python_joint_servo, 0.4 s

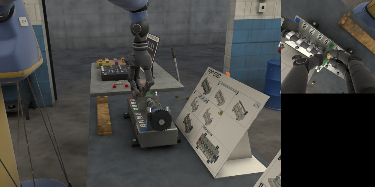R joints 108 50 -116 117 -74 4 28, 677 -304 181, 1 0 -100, -59 81 0, 4, tips 0 -14 176, 15 12 177, -15 12 178. Torso joints 744. Base. Camera 561 -1335 513, 10 94 -31, 99 -11 -2
arm.servo_j([1.891, 0.877, -2.027, 2.035, -1.290, 0.075, 0.496])
arm.gripper.move(0.004)
arm.move_thumb(0.000, -0.014, 0.176)
arm.move_index(0.015, 0.012, 0.177)
arm.move_middle(-0.015, 0.012, 0.178)
torso.move(0.744)
base.move(0.000, 0.000, 0.000)

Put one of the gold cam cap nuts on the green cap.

arm.servo_j([1.867, 0.890, -1.993, 2.041, -1.310, 0.070, 1.292])
arm.gripper.move(0.000)
arm.move_thumb(0.000, -0.007, 0.173)
arm.move_index(0.015, 0.010, 0.176)
arm.move_middle(-0.015, 0.009, 0.176)
torso.move(0.745)
